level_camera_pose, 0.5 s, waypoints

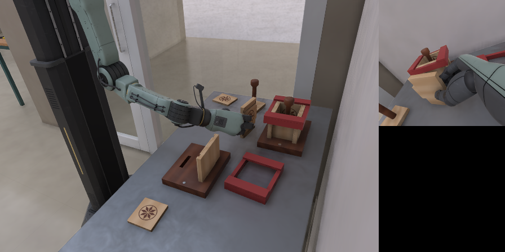R 156 557 876, 56 50 66, 76 0 -65, 8, tips 19 41 148, 30 68 150, 8 69 149, -14 48 74. Base. Camera 635, -5 54 84, 100 9 0
R539639469556550566576500435008t500500500i500500500m500500500r500500500 B500500500

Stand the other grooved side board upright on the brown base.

R535632467552559562577499436000t503530488i497484494m499486493r500501495
